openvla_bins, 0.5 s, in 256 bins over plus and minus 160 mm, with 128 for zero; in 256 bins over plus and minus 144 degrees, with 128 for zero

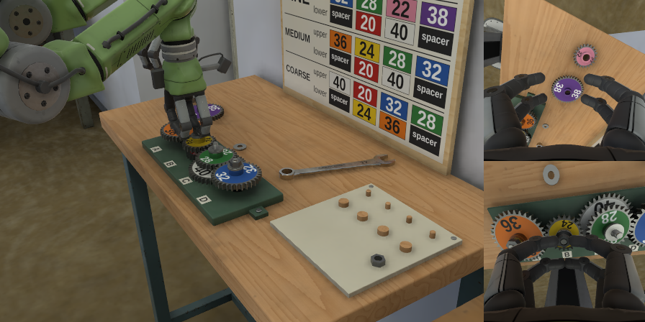R -97 -47 966, 7 88 46, 39 40 -83, 12, tips 19 -15 130, 18 14 130, -18 7 127, -18 -7 127. L -160 -214 1194, 7 88 47, 64 -40 65, 55, tips 18 35 135, 18 -36 135, -18 -35 135, -18 35 135. Base. Camera 466, -7 -88 -47

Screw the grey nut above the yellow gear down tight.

130 121 140 132 176 153 0 128 130 128 128 126 128 128 127 129 128 129 128 128 128 128 128 128 128 111 128 128 128 128 128 128 128 128 128 128 128 128 128 128 128
